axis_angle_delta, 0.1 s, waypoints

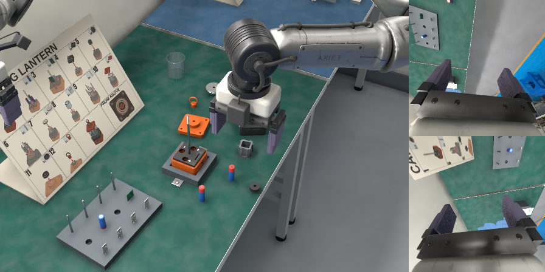R 577 -150 359, 0 0 -100, 0 100 0, 94. L 444 322 386, 0 0 -100, 0 100 0, 94. Base. Camera 1078 584 1046, -63 -34 -70, -47 88 -1

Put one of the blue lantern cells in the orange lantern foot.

right position: -0.1 0.0 -0.1
left position: -0.1 0.0 -0.1
base: 4.2 0.0 0.0
